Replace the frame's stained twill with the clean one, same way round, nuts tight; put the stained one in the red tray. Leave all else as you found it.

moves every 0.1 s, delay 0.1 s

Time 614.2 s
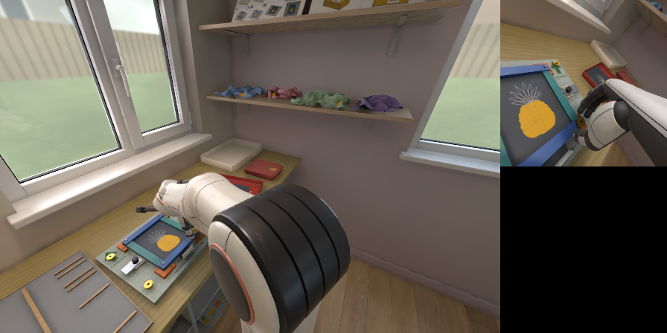C529 R444643386501600499492501600037t521537677i533595678m508595678r486557594l470556584e506535278

R501499500500483501500
R502499500500483501500
R502499501500484501500
R501499501500484501500
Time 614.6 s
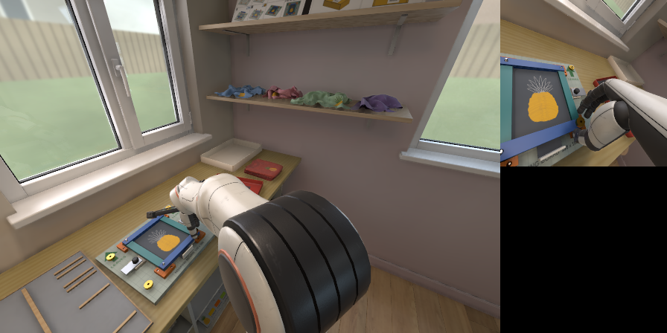C529 R444643386501600500466501594037t521537677i533595678m508595678r486557594l470556584e507535276

R501499501500484501500
R501499500500484501500
R501500500500484501500
R501500500500484501500
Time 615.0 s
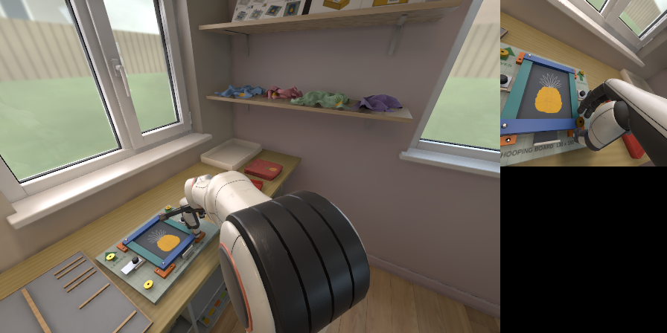C529 R444643386501600500443500582037t521537677i533595678m508595678r486557594l470556584e506535278

R501499500500484500500
R501499500499483500500
R501500500499479501500
R501500500500476501500
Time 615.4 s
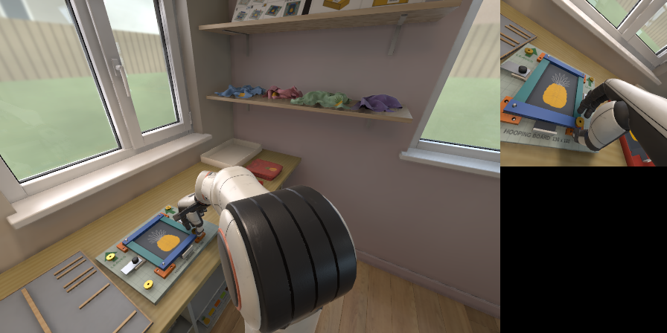C529 R444643386501600500424501565037t521537677i533595678m508595678r486557594l470556584e505535282

R500500500500475501500
R500500500499474500500
R501500500499468500500
R501500500499462500500
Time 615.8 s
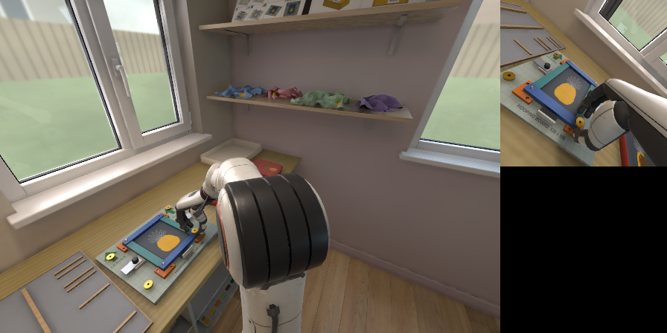C529 R444643386500600501407500536037t521537677i533595678m508595678r486557594l470556584e503536289

R501500500499470500500
R501501500498486500500
hold
hold
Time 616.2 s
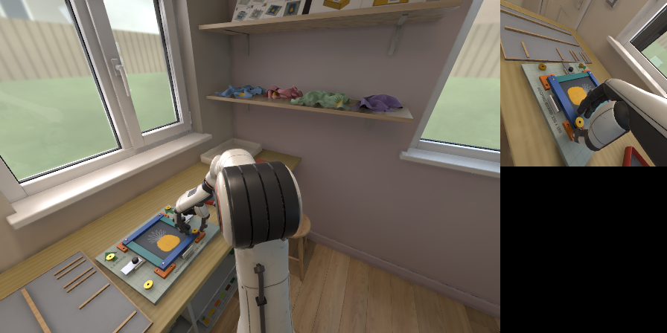C529 R444643386500600501400500495037t521537677i533595678m508595678r486557594l470556584e501539301

Rt500501500
R501500499t500507500i500494500m501494500
R501501499t500512500i500489500m501488500
Rt500512500i500488500m500488500
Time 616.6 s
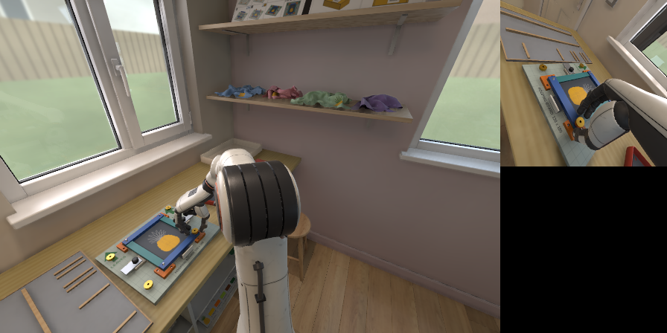C529 R444643386500600500400500496030t521541677i534592678m509592678r486557594l470556584e501539301

R500500499t500503499i500499499m500499499
Rt501508497i499499499m499499498r500500497l500500498
R500500499500503500500t502515495i499496498m500495497r500500496l501500496
R500499499500518500500t502517495i499493498m500493497r500500496
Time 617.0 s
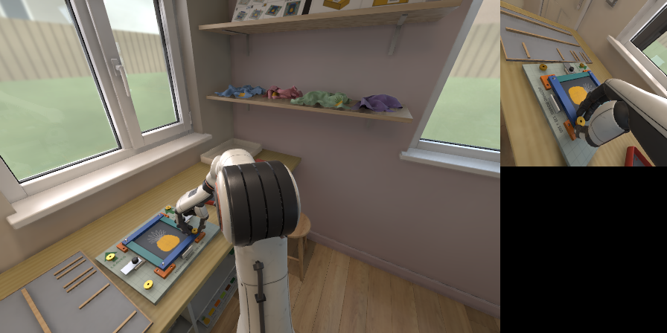C529 R444644386500600500400500498017t521548676i533587677m509587677r486557591l470556582e501539301

R500499499501534500500t502516495i499492497m500492497r500500496l501501496
R500499499501537500500i499492498r500500496l501501496
R500498499501532500500r500500496
R500498500501527500500r499501496l500501497
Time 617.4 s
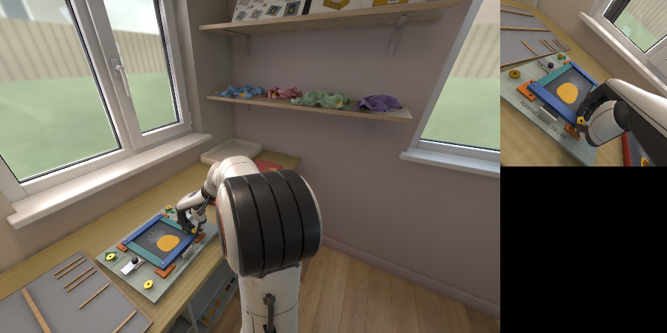C529 R444644386500600499411501545016t521549676i534585677m509586677r487557586l471557577e504536287

R501499500501525500500r499501496l500501497
R501499500501523499500
R500499499502520499500r500501497l500501497
R499499499502517500500
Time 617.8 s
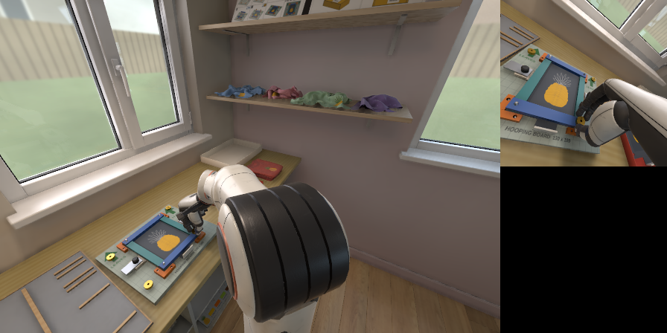C529 R444644386500600499429501571016t521549676i534585678m509586677r486557583l470558575e505535281

R500499499501516500500
R500499500500516499500m499492497r499502499l500501499
R500499500500516499500
R500499499501516500500
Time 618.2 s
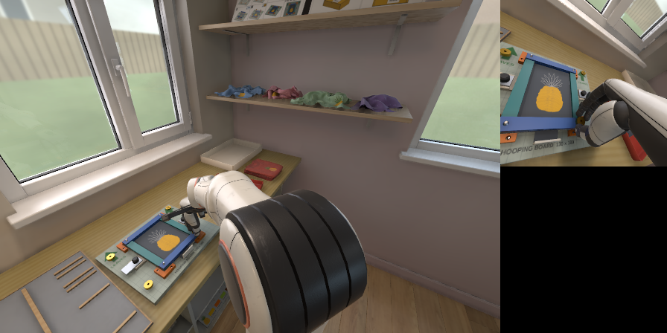C529 R444644386500600499449501586016t520549676i534585678m509586677r486559580l469559573e507535277

R500499499501516500500t504515496r500502499
R500499500500517500500
R500499500500518499500
R500499500500518499500
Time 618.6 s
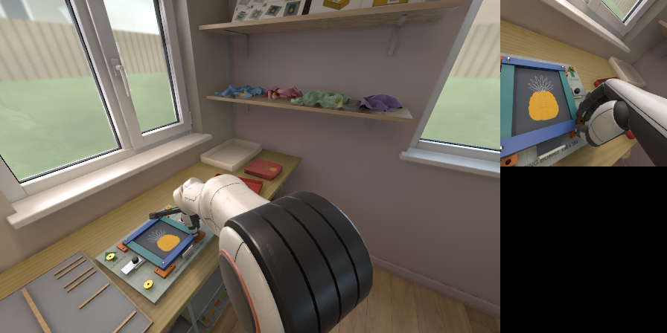C529 R444644386500600500476500597016t520549676i534585678m509586677r486561580l469559572e507535276

R500499500500518499500
R500499500500518499500
R500499500500525499500
R500499500500536500500t505516495i498491497m500490496
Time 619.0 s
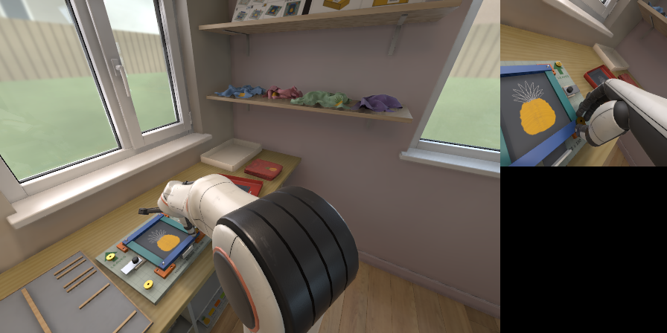C529 R444643386500600500507500600016t520549676i534585678m509586677r486561580l469559572e504535279

R500500500500543499500
R501500500500547499500
R501500500499550499500
R501500500499553499500
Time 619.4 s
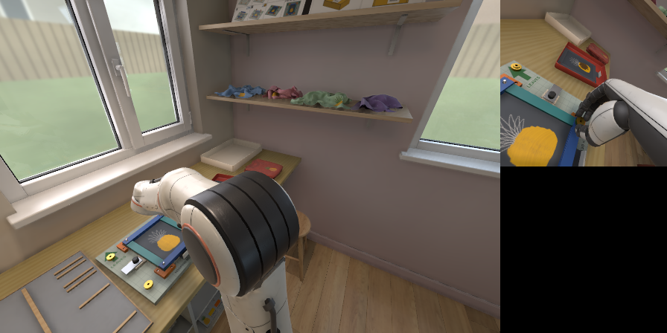C529 R444643386499600501569500572015t520549676i534584677m509585677r486561580l469559572e492538291

R500500500498554499500
R501501499498554499500
R502503499498554499500t506512497i499495498m499493497
R501505498498554500500t501506498i500501500m500496498l501500501
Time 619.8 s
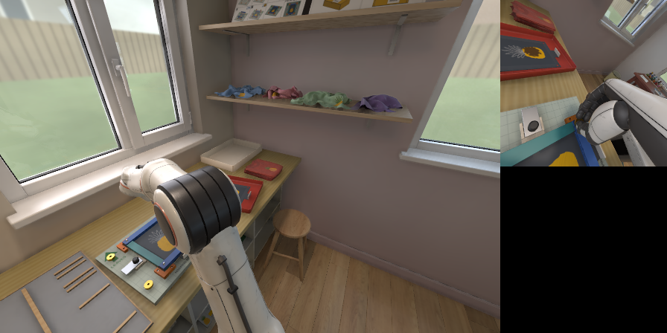C529 R444642387500600502599500511003t521557674i532578675m509583677r486561580l469559572e481544304

R500505499498549500500
R500505499497530500500t503507498i499500500m500495498
R501505499
Rt505508498i500498500
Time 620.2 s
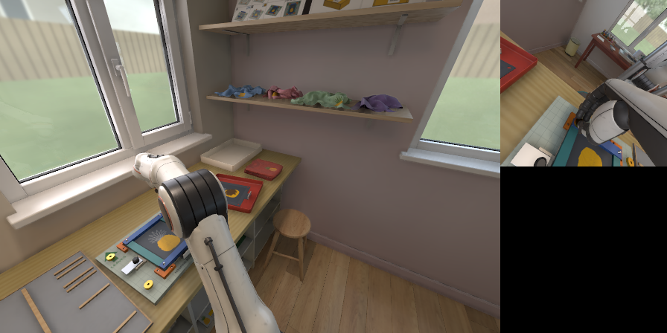C529 R444642387501600501590500456002t518558673i532579675m509584677r486561580l469560573e474553318

hold
Rt505507498i500499500
R501502499t504500500i500503501m500499499r500499502l501499502
R501500500t503489502i500510502m500506501r500498506l501497507
Rt503483503i501514502m500510501r500498508
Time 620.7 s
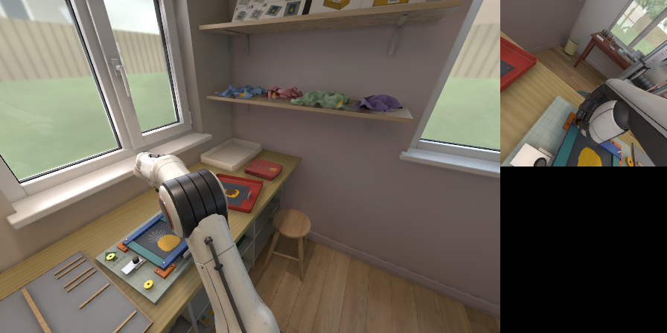C529 R444642387500600500590500456005t520556674i533582676m509584676r486560583l469558575e474553318

R501502498t502482503i501512502m500510502
R500503497t501485502m500505501l500500502
R500502498500495501500t500495501r500500503l500500502
R500500499500476501500t499500500l500500502
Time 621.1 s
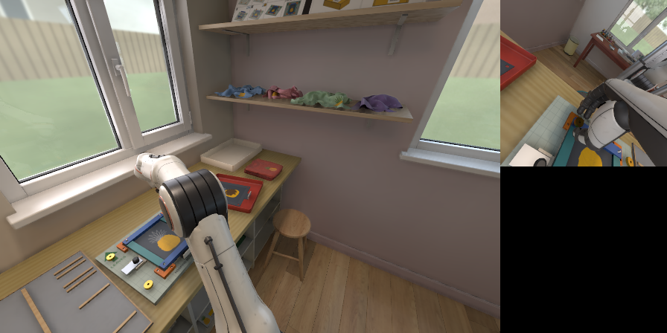C529 R444643386500600500591500458035t522537677i534593678m509593678r486559589l469556581e474553318

R501499499500457500500t500503500r500500503l500500502
R500498498500449500500t500502500r500500503l501500502
R500498498500453500500r500499502l501500502
R500498498501472500500r500499502
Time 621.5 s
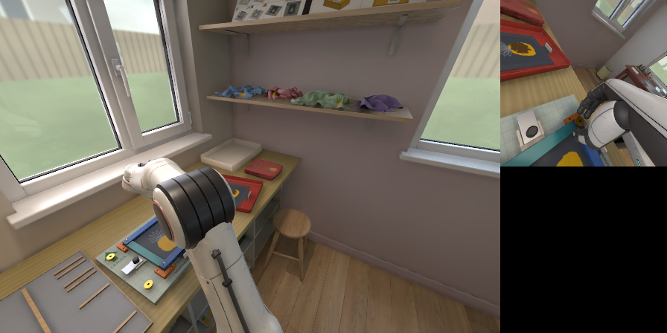C529 R444643386500600499598500518032t521540677i534593678m509593678r486559592l469556583e478546307

R500499499501491500500r500499501l500499501
Rr500499501
hold
Rt500504500i500496500m500496500
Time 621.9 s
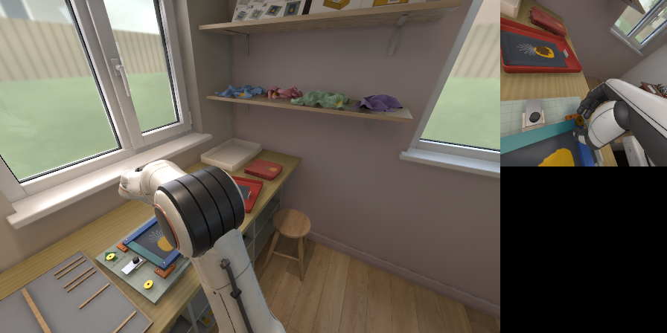C529 R444643386500600500594500533032t521540677i534593678m509593678r486557594l469555584e482543302

R500501501t500509500i500491500m500491500l501500500
R500502501t500502500i500499500m500499500
R500502501t501510497i499495498m500496498r500500498l501500499
Rt501518494i499492497m500492496r500500496l501500496
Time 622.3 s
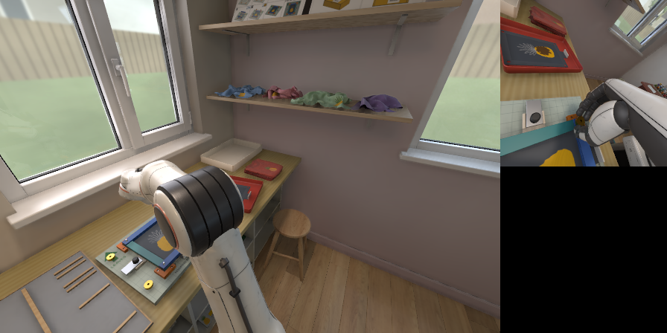C529 R444644386500600500595500533022t521545677i534589678m509588678r486557594l470555584e482543302

Rt503529490i498485495m499485494r500500496
Rt503527491i498486496r500500496l501501496
Rr500500496l501501496
R501499499500502500500r500500496
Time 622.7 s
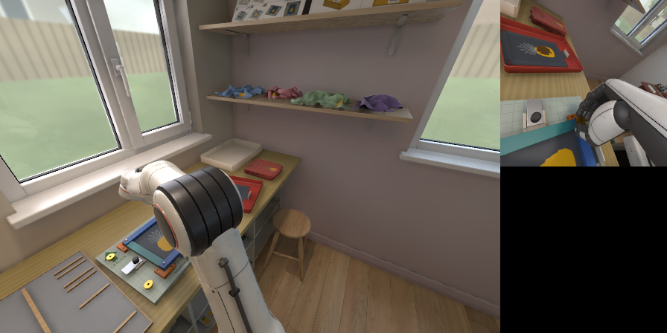C529 R444644387500600500594500533015t522549676i534586677m508586677r486557589l470556580e481543302

R502499499500512500500r500501496l500501497
R502499499500522500500r500501496l500501497
R501499500500526500500
R501500500500526500500r499501496l500501497
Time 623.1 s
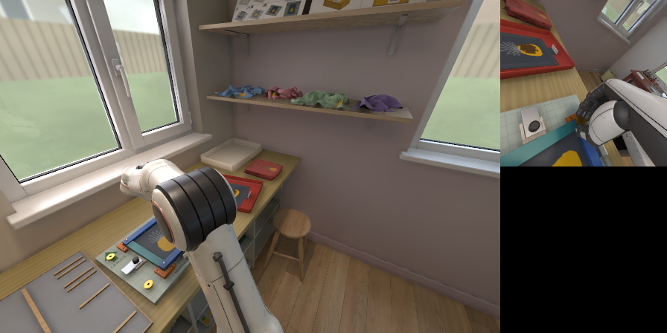C529 R444644386500600500600500506015t518550675i534585677m508586677r486558583l470557575e478547308

R502500500500527500500
R502499499499527500500t509526490m500486494r499502498l500501498
R502500499499527500500
R501500499500524500500t511526490r500502499l500501499
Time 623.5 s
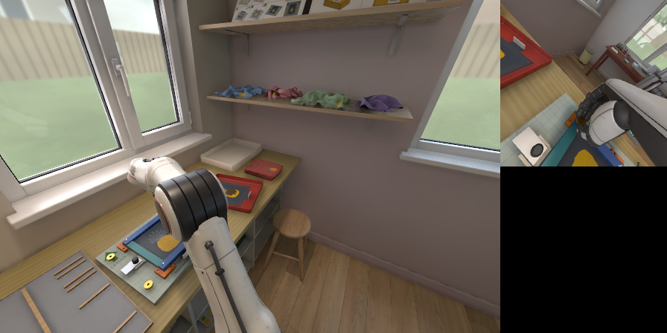C529 R444644386500600500596500471014t517550675i534584677m509587677r486559581l469559573e475551314

R501500499500514500500
hold
hold
Rt507518495i498493498m499489496
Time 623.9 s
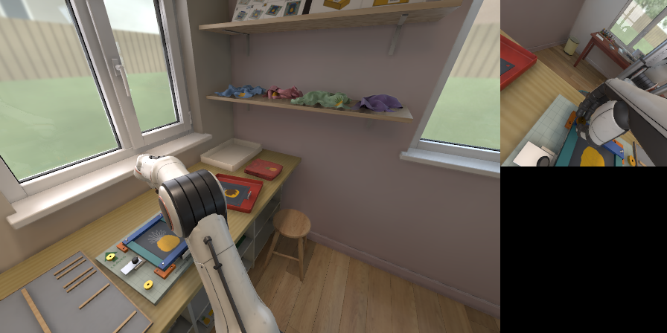C529 R444644387500600500590500456015t519550675i534583677m509587678r486560580l469559572e474554319

R501499499t502505499i499498499m500497499
Rt500499500i500501500m500501500
Rt500499500i500502500
Rt500499500i500502500m500502500
Rt500498500i500502500m500502500
Rt501495500i500505500m500504500r500499502l500499502
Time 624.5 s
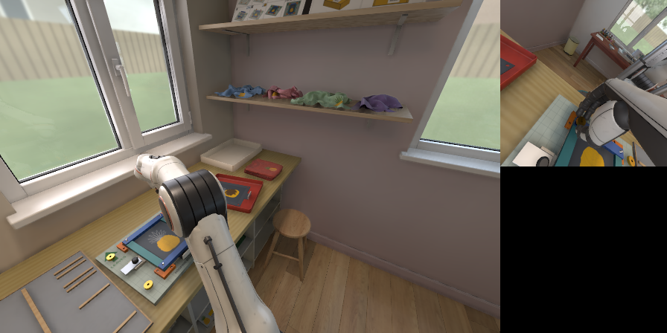C529 R444644386500600500590500455020t518547676i534586677m509590678r486560580l469559572e474554319

Rt502493500i500506500m500503500l501498505
Rt502495501i499505501m500501500r500498509l502496506
Rt502498501r500499506l501498507
Rr500499504
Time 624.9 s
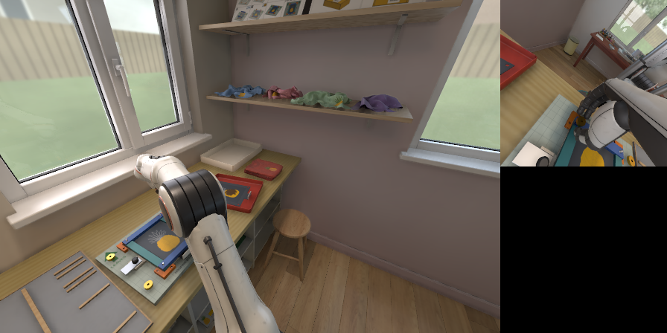C529 R444644386500600500589500455031t520540676i534593678m509593678r486558587l470556579e474554319

Rt501500500r500500503l500500504
hold
R501498499r500500503l500500503
R501495499r500500503l501500502
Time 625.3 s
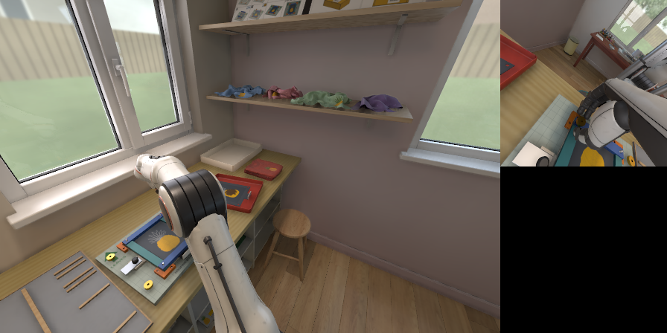C529 R444644386500600500589500455031t521541676i533593678m509592678r486558590l469556583e474554319

R500484500
R500477500500496500500r500499502
R501484499500479500500
R501495499500461500500
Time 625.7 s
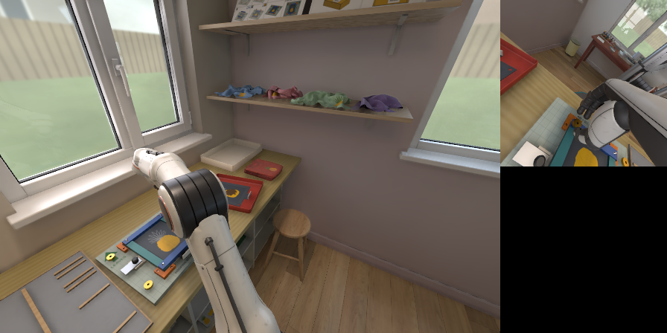C529 R444637387500600500592500461031t521541676i533593678m509592678r486557593l470556584e474553317

R500499499500453500500
R500499499500453500500
R500499499500453500500
R501499499501453501500
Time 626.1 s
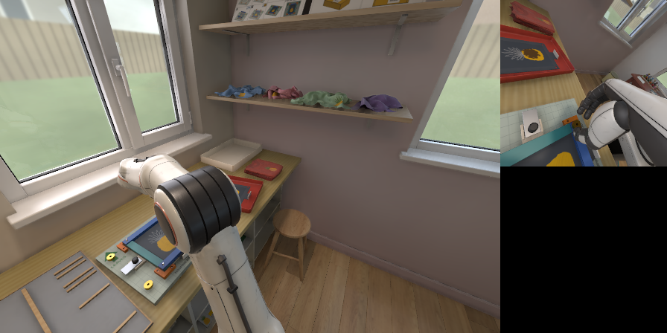C529 R444637387500600499593500538031t521541676i533593678m509592678r486557593l470556584e484542300

R501498499501454501500
R500498498501453501500
R500499499501453501500
R501499498501454501500
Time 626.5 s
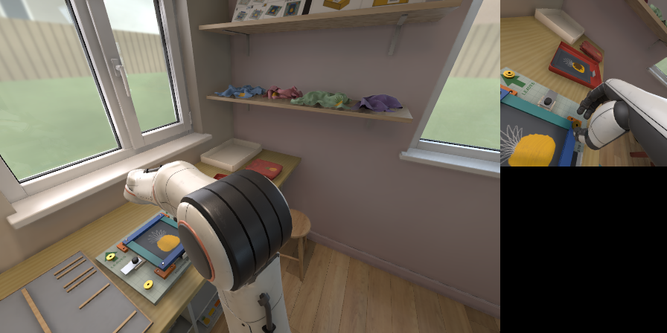C529 R444637387501600499545501589031t521541676i533593678m509592678r486557593l470556584e499536285

R501499499501460501500
R501498499501465502500
R501499499501469502500
R502499500501475501500
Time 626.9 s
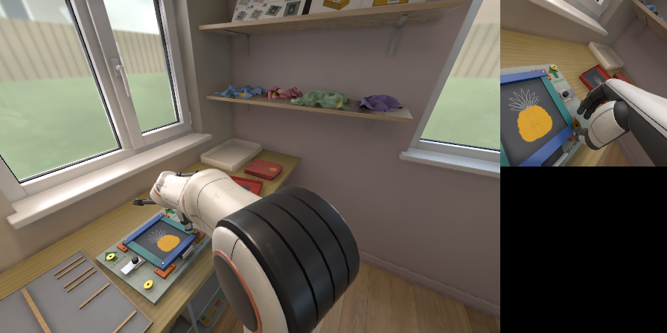C529 R444637386501600499497501600031t521541676i533593678m509592678r486557593l470556584e506535278

R501499500501480501500
R501499500500482501500
R501499500500482501500
R499499498500483502500
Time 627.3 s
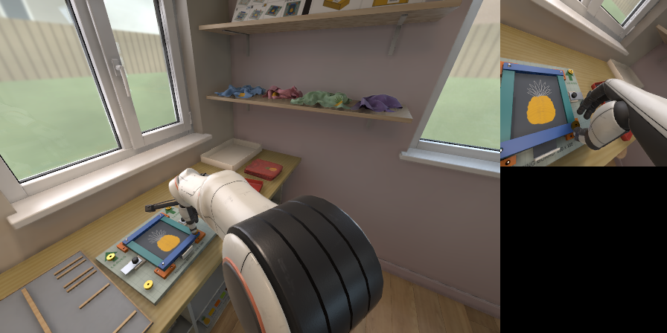C529 R444637386502600500465501594031t521541676i533593678m509592678r486557593l470556584e508535275

R493499484500484501500
R486499470500484501500
R481499461500483501500
R480499459500482501500
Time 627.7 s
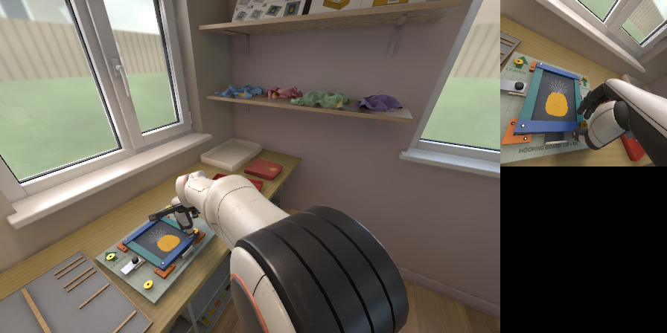C529 R439637378501600500443500582031t521541676i533593678m509592678r486557593l470556584e510535271

R479499458499482501500
R479499458499482501500
R479500457498481501500
R479500458498482501500
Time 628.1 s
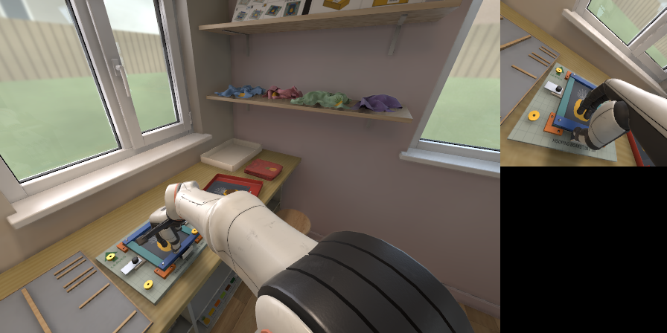C529 R429636357501600502420500560031t521541676i533593678m509592678r486557593l470556584e516537264

R479500458498482501500
R480501460498482500500
R483507466498483500500
R488515475498485501500
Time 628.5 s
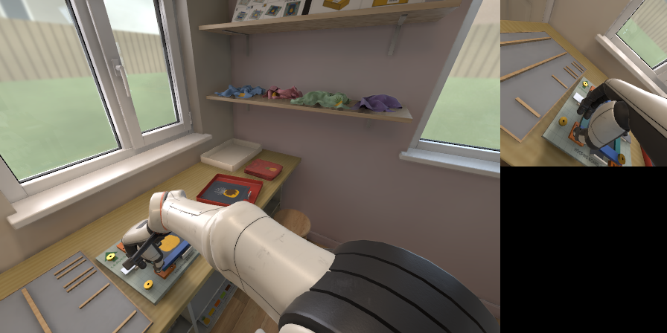C529 R420637341501600502407501536031t521541676i533593678m509592678r486557593l470556584e519537264

R494521486498489501500
R498523495498493501500
R501514500499496501500
R501505500
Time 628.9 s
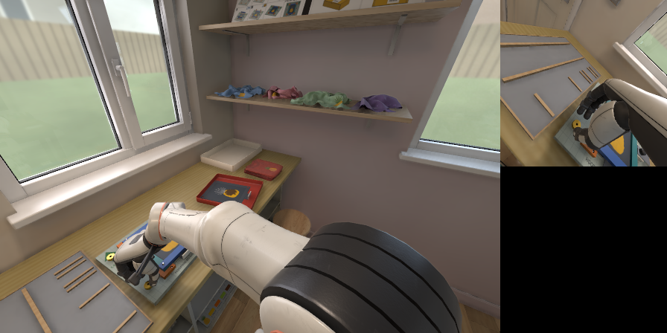C529 R419646337501600501403500524031t521541676i533593678m509592678r486557593l470556584e516536267

hold
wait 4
R500500501
hold
hold
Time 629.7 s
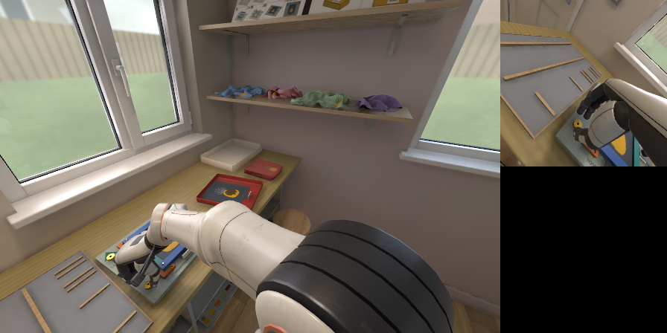C529 R418646337500600501403500524031t521541676i533593678m509592678r486557593l470556584e515536267

hold
R501500500
R502502500
R502504500
R502505500
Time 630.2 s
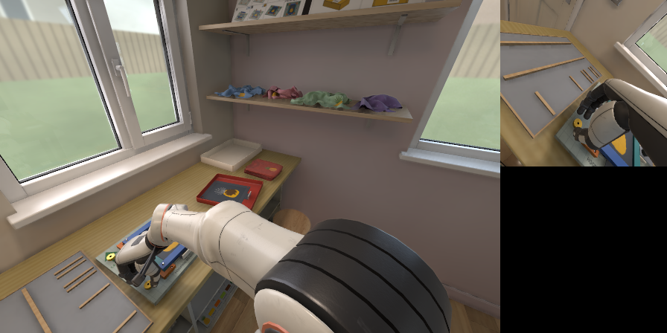C529 R419647337500600501403500524031t521541676i533593678m509592678r486557593l470556584e515536268

R501505500
R501505500
R500505500
R500505500
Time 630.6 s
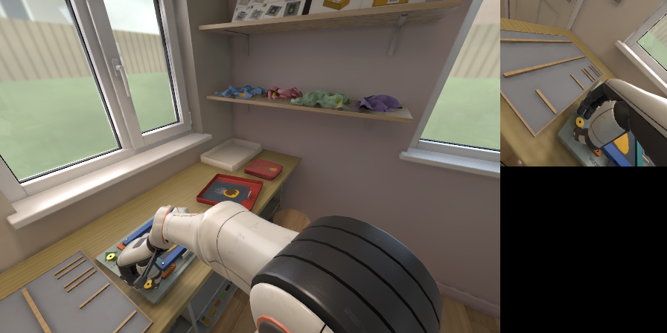C529 R419649337500600500403500524031t521541676i533593678m509592678r486557593l470556584e514536268

R501505500
R501503500
R501499500
hold
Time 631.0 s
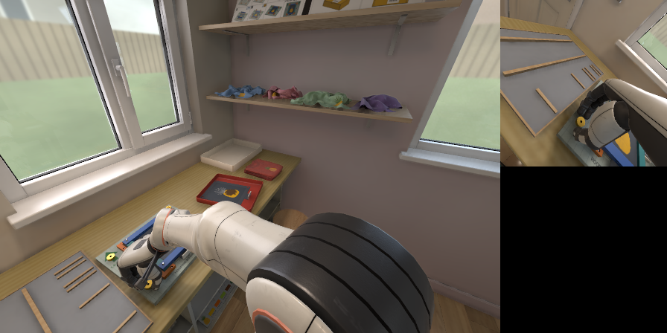C529 R419650337500600500403500524031t521541676i533593678m509592678r486557593l470556584e514536269

hold
R500500500
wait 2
R501500500t500502500i500498500m500498500
R501501500t500504500i500495500m500495500
Rt500504500
Rt500504500i500494500m500495500
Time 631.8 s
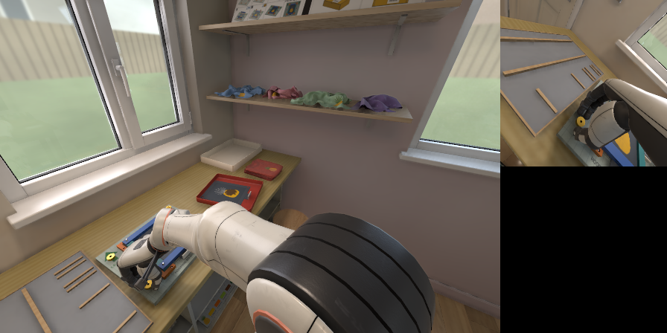C529 R419650337500600501403500524027t521542676i533591678m509590678r486557593l470556584e514536269

Rt500504500
R501500500t500501500i500499500m500499500
R501494500500499500500t500503499i500498499m500498499l500500499
R501487500500497500500t501507498i500496498m500496498r500500496l500500497
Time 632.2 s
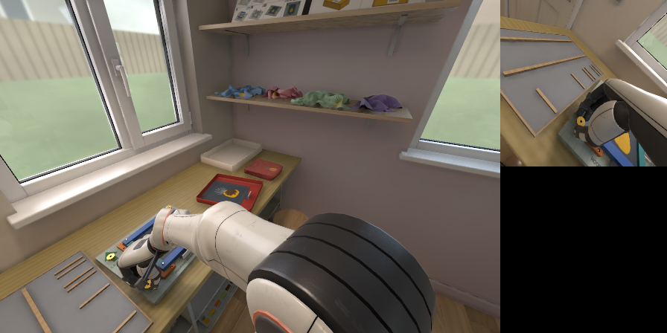C529 R419650337500600500403500524020t521545677i533586679m509586678r486557593l470556584e514536269

R500482500500492500500t501511497i499494498m500495498l501500496
R500482500499488500500r500500496l501501496
R500483501499486500500m500495498r500500496l501501496
R501485503499485500500r500500496
